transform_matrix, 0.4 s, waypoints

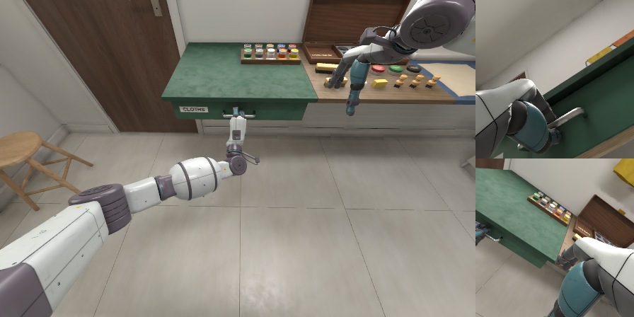R 734 -304 923, -2 0 -100, 100 0 -2, 119, tips 21 -13 152, 30 130 154, 6 130 154. L 911 3 711, 99 0 -15, -15 -1 -99, 0, tips 19 -51 152, 27 -62 154, 6 -59 152. Base. Camera 252 1 1222, 62 1 -79, 2 -100 0
right matrix: -0.001 1.000 -0.019 0.734 1.000 0.001 -0.004 -0.304 -0.004 -0.019 -1.000 0.923; gripper: 0.119; thumb: 0.021 -0.013 0.152; index: 0.030 0.130 0.154; middle: 0.006 0.130 0.154
left matrix: 0.002 -0.154 0.988 0.911 -1.000 -0.013 0.000 0.003 0.013 -0.988 -0.154 0.711; gripper: 0.000; thumb: 0.019 -0.051 0.152; index: 0.027 -0.062 0.154; middle: 0.006 -0.059 0.152
base: 0.000 0.000 0.000

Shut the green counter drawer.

right matrix: -0.001 1.000 -0.020 0.735 1.000 0.001 -0.004 -0.304 -0.004 -0.020 -1.000 0.922
left matrix: 0.010 -0.152 0.988 0.924 -1.000 -0.012 0.008 0.005 0.011 -0.988 -0.152 0.709; thumb: 0.024 -0.075 0.141; index: 0.028 -0.043 0.145; middle: 0.006 -0.054 0.149
